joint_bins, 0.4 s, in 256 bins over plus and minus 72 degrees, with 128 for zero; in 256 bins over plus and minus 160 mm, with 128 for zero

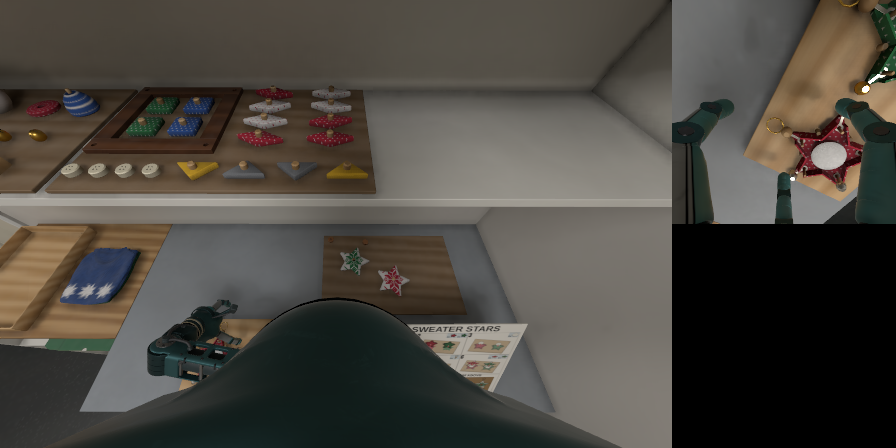R joints -81 16 78 -45 -88 -98, 235 382 69, 10 -1 -100, -99 3 -10, 130, tips 0 -72 153, 64 37 153, -64 37 153. Torso joints 794. Base. Camera 101 1 877, 56 0 -83, 1 -100 0

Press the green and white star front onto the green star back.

142 116 147 130 122 127 177 128 134 128 117 122 128 138 122 128 128 128 128 128
